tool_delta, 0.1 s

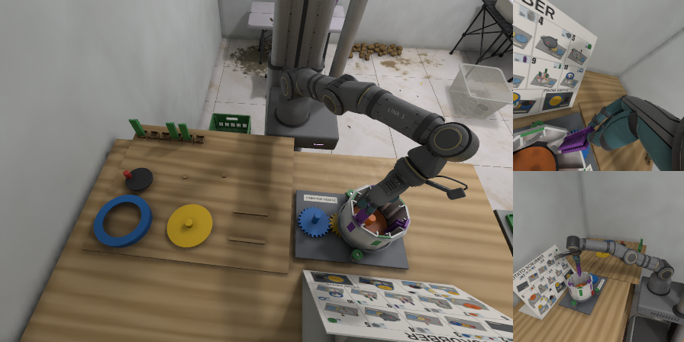R 269 556 241, 0 100 3, -92 1 -40, 0, tips 11 31 104, 20 44 105, 2 43 105. Base. Camera 1621, 0 85 53, 100 0 0

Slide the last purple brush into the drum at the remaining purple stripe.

R500500500500500500499t502517493i498492497m502491496
